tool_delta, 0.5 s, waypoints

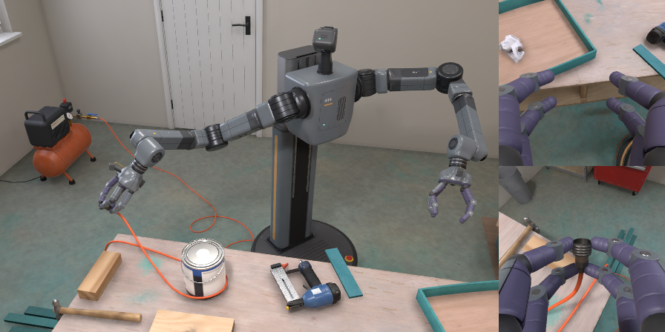R -538 1042 1348, -65 70 -30, -35 8 93, 21, tips 23 -19 175, 22 21 174, -22 11 175, -22 -14 175. L 711 1051 1290, -27 67 -69, -93 0 36, 78, tips 22 48 176, 22 -49 176, -22 -49 176, -22 49 176. Camera 2047, -1 54 84, 100 1 0

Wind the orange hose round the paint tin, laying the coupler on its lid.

R411453424512490465485t500536480i500450469m500452466r500551464 L500500500500500500499t500500500i500500500m500500500r500500500
